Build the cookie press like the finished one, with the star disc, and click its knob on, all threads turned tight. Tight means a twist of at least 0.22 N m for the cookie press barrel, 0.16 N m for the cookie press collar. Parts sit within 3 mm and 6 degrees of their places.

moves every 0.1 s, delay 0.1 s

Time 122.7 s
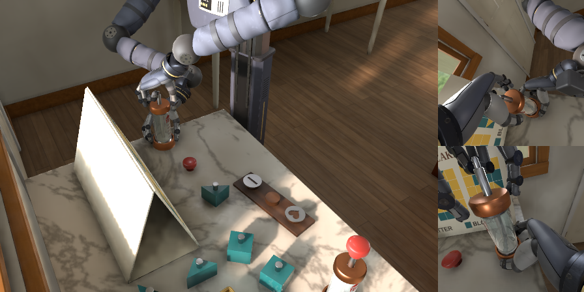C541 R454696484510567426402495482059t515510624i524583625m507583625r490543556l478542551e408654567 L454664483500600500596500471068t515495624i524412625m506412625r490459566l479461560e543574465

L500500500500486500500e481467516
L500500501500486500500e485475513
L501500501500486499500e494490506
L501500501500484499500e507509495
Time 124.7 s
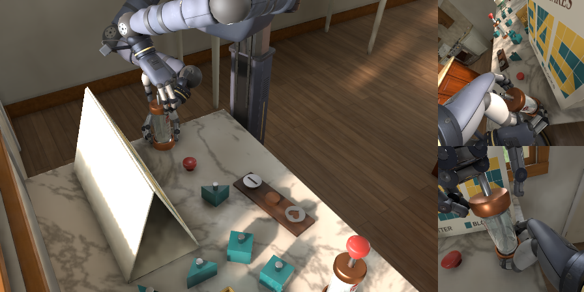C541 R454696484510567426402495482059t515509624i524583625m507583625r490543556l478542551e409653567 L454664483501600500427500569068t515495624i524412625m506412625r490459566l479461560e502587472

Lt500497500i500502500m501502500
Lt500494500i500505500m501505500
hold
Lt500495500i500505500m500505500
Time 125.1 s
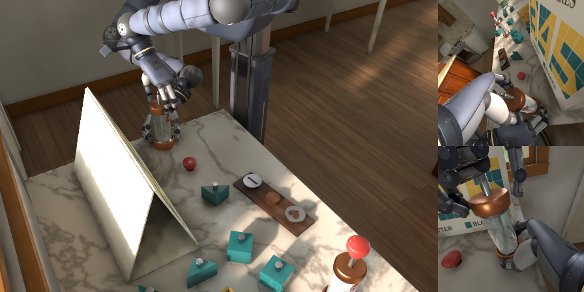C541 R454696484510567426402495482059t515509624i524583625m507583625r490543556l478542551e409653567 L454664483501600500427500569061t515491624i524415625m507415625r490459566l479461560e502587472

Lt500496500i500505500m500505500
Lt500496500i499500500m500505500
Lt500501500i500499500m500499500
Lt500495500i500503500m500502500l500500499
Lt500488499i500507500m499506499r500500497l500500497
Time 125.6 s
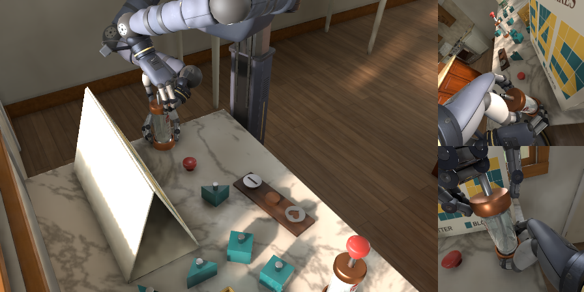C541 R454696484510567426402495482059t515509624i524583625m507583625r490543556l478542551e409653567 L454664483501600500428500569056t515488624i524417625m507417625r490459566l479461560e502587472

Lt501482498i499510499m499509498l501500497
L500500501500501501500r500500497
L500500500500518501500t501483497i499510499m500510498r500500497l501499497
L500500500500539500500
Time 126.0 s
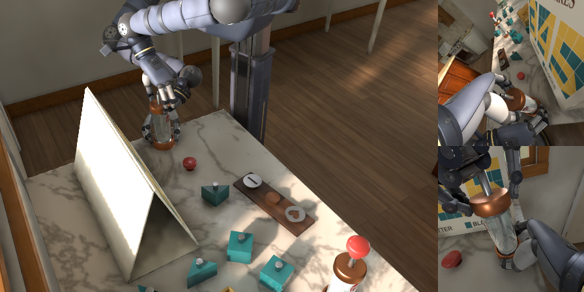C541 R454696484510567426402495482059t516509624i524583625m507583625r490543556l478542551e409653567 L454664483500600500435500576052t515486624i523418625m506419625r490460563l479461556e504587472

L500500500500551500500r500500497e522485493
Rt501531495 L500500501500554500500r500500497l500500498
L500500501500554500500
L500500500500554500500r500499497l500500498e542492488
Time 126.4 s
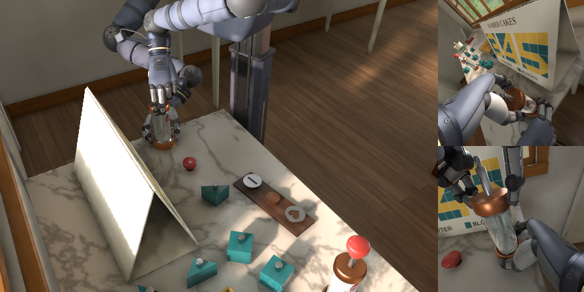C541 R454696484510567426402495482059t516509624i524583625m507583625r490543556l478542551e409653567 L454664483500600500507500600052t515486624i523418625m506419625r490460559l479460554e515582468

L500500500501554500500
L500500501501554500500e551498490
L500500501500554500500r500499498l500499499
L500500501500553500500e543498497
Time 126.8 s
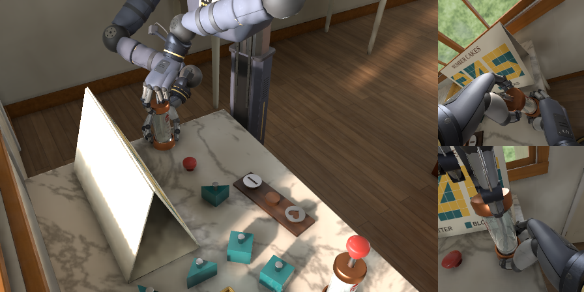C541 R454696484510567426402495482059t516509624i524583625m507583625r490543556l478542551e408654567 L454664483501600500576500565052t515486624i523419625m506419625r490459557l479460552e536580463

Rt500531495 L500501501501546501500
L499501501501537501500r499498499l500499499
L499501501501532500500e501479508
L499501501501529500500
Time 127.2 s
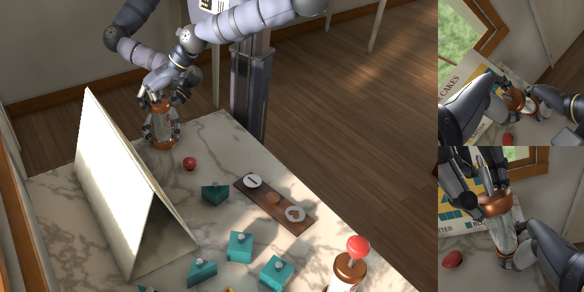C541 R454696484510567426402495482059t515509624i524583625m507583625r490543556l478542551e408654567 L454664483500600500599500511052t515486624i523419625m506420625r490457556l478459551e544575464

L499500500500525500500e494485506
L499500500499521500500e504510496
L499500500500520500500
L500500500501521500500e515541486
